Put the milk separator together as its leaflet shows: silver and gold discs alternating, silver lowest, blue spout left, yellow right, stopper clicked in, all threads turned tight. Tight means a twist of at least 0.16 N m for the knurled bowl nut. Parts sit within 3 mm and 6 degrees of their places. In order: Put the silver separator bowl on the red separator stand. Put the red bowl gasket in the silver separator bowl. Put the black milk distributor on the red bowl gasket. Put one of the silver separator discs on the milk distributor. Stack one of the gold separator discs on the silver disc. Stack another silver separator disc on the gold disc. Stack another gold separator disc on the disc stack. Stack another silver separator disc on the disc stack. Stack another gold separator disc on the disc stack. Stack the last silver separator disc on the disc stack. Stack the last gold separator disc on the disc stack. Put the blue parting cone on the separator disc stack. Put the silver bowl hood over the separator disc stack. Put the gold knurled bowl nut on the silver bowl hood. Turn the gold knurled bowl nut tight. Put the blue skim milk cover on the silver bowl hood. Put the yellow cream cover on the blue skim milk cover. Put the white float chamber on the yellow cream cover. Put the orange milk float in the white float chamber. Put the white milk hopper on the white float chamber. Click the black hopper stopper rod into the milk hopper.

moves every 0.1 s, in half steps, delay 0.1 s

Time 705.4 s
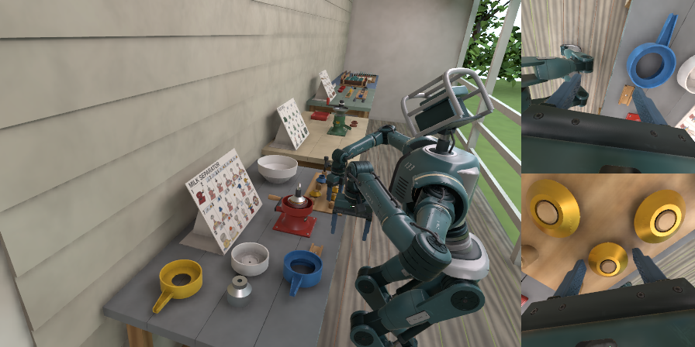C524 R599690619500600500576500565077e664617654 L577648472500600501405500532085e597613402

hold
hold
hold
hold
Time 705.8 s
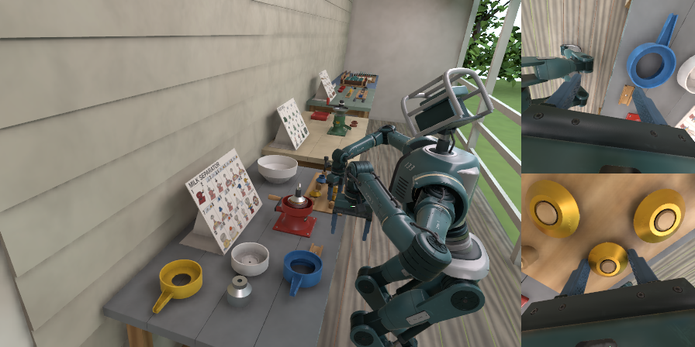C524 R599690619500600500576500565061e664617654 L577648472500600501405500532085e597613402

hold
hold
R500500500500498500504
hold
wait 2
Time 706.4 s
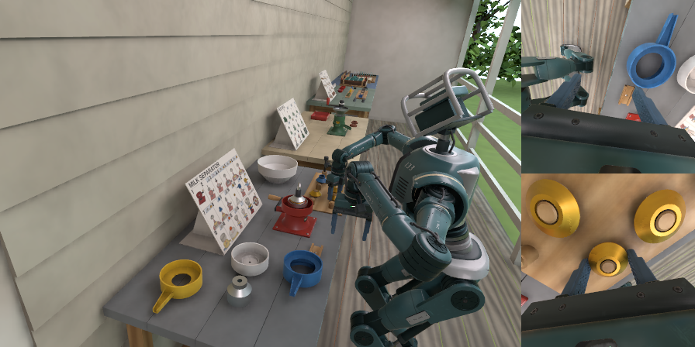C524 R599690619500600500576500565061e664617654 L577648472500600501405500532085e597613402

hold
R500470500e503484500 Le502500499
R499436498
R491416492
R482410482
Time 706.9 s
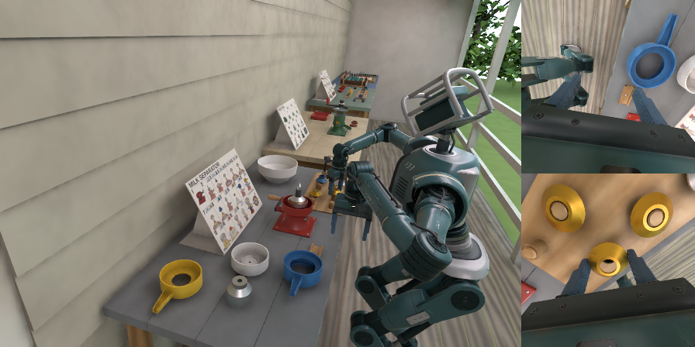C524 R599679618500600500576500565061e664613654 L577648472500600501405500532085e597613402

R467416465
R456426451
R449432446e428462477
R447432445
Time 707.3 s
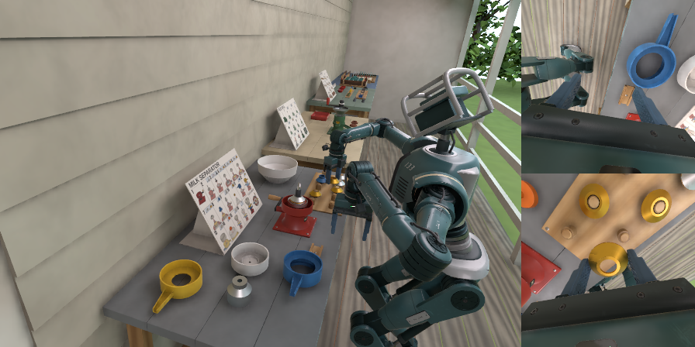C524 R590662609500600501576500565061e652606651 L577648472500600501405500532085e597613402

R446434443
R445438442
R442442439
R441446437
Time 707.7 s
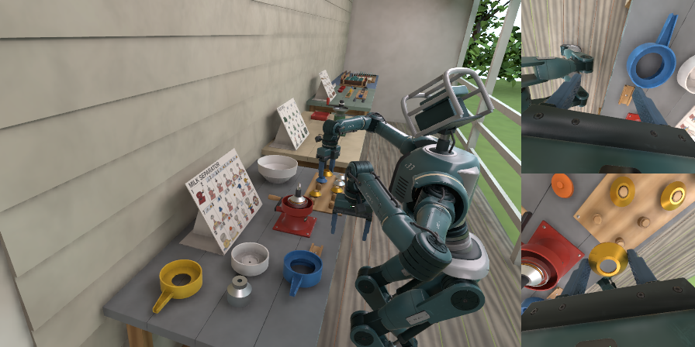C524 R578648596500600500576499565061e636598643 L577648472500600501405500532085e597613402

R438456434
R436466431
R433480428
R431494425e435486424
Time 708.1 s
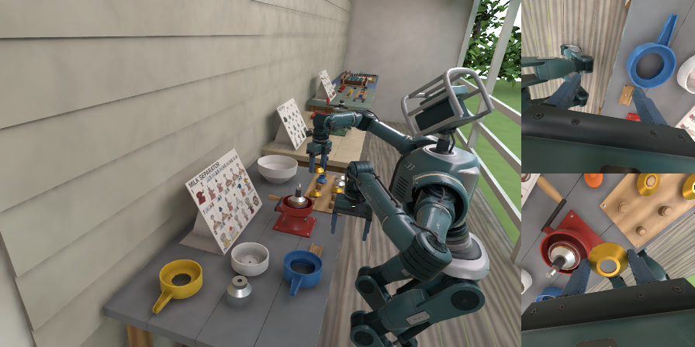C524 R562640578501600500576499566061e621594629 L577648472500600500405500532085e597613402

R431506425
R430512428
R439518439
R453520451
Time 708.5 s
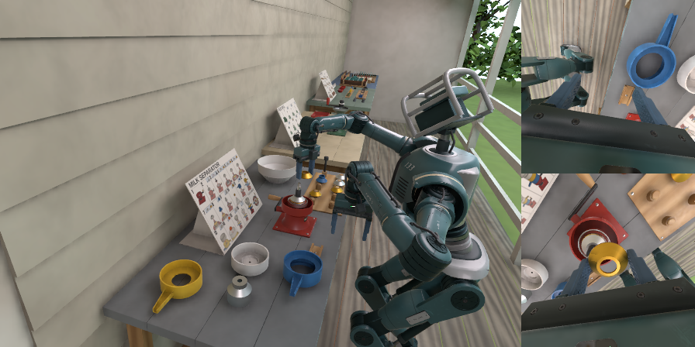C524 R549642565501600500576499566061e608594611 L577648472500600501405500532085e597613402

R474512472
hold
R498500501
hold
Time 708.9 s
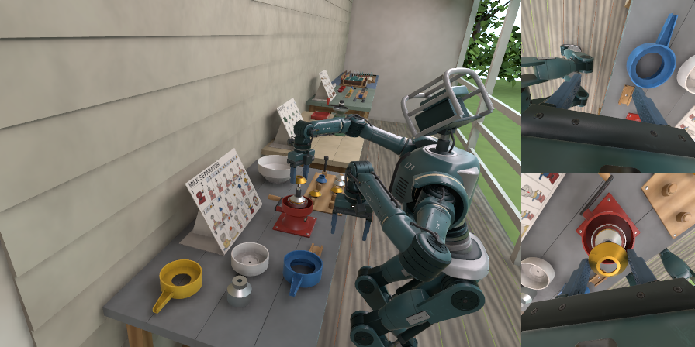C524 R546643561500600500576500565061e606595607 L577648472500600501405500532085e597613402

R500504500
R502520499
R503538500
R501550502
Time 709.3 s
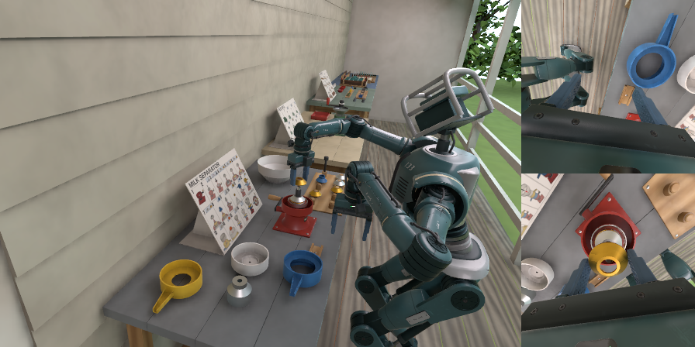C524 R546649561500600500576500566061e606597608 L577648472500600501405500532085e597613402

R500558500
R500558500
R500554500
R500540500
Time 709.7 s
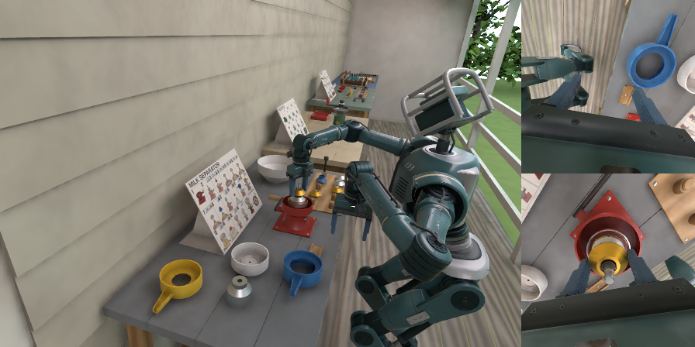C524 R546660561500600500576500565061e605603609 L577648472500600501405500532085e597613402

R500528500
R500514500
hold
hold
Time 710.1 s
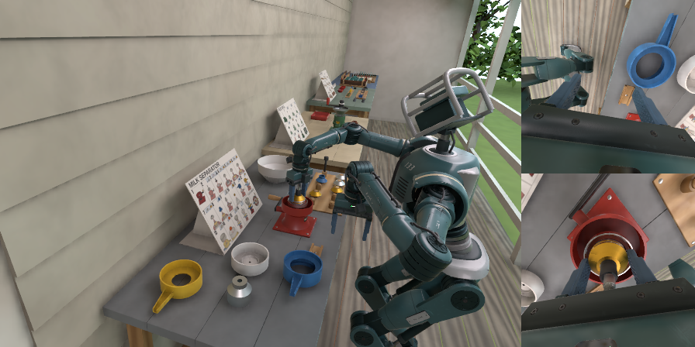C524 R546663561500600500576500565061e605604609 L577648472500600501405500532085e597613402

R500502500502500499512
hold
hold
hold
R500484500
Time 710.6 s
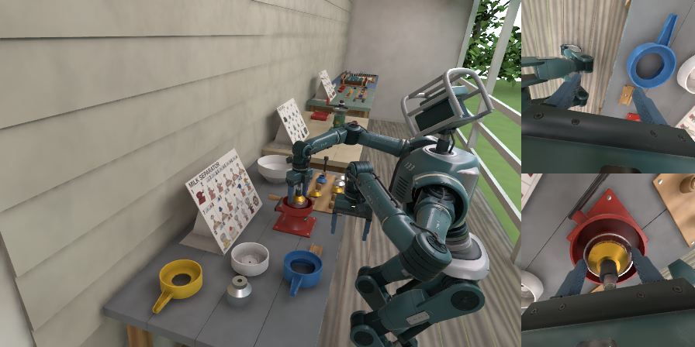C524 R546664561500600501576499565073e604604609 L577648472500600501405500532085e597613402

R500454500
R501442504498500501505
R502452514
R505470540
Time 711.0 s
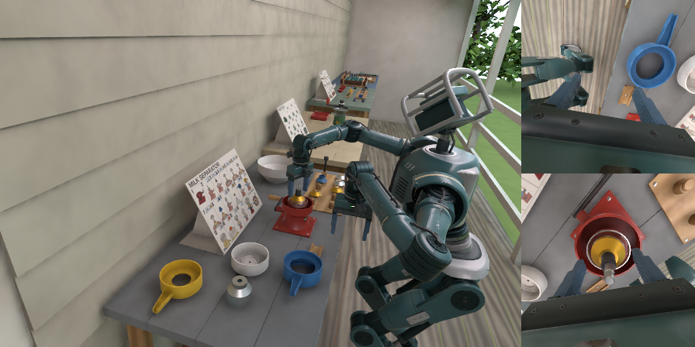C524 R546655562500600500576500566078e606600609 L577648472500600501405500532085e597613402

R512484572
R515494595
R518498603
R525502603
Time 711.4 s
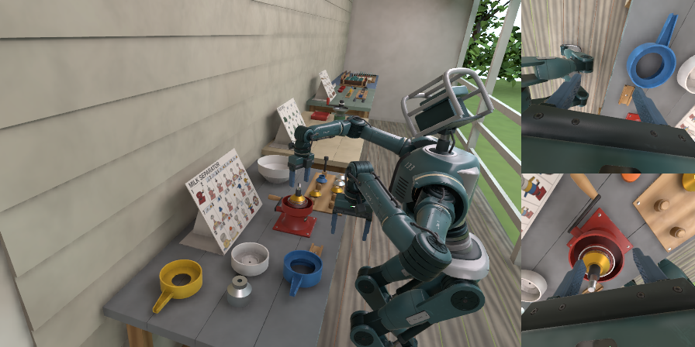C524 R549652578500600500576500565078e613599622 L577648472500600501405500532085e597613402

R532508602
R541514597
R550518592
R556524587
